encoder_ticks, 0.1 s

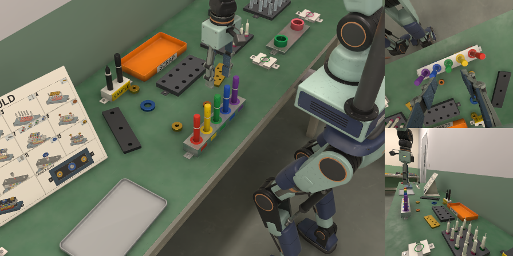R joints 0 18 55 121 -18 50 -115, 286 291 206, 0 1 -100, -1 100 1, 60. Torso joints 373. Base. Camera -388 1126 1051, 48 -52 -70, -73 -68 1
2048,2248,2672,3423,1840,2615,737,60,373,0,0,2048

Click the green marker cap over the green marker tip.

done
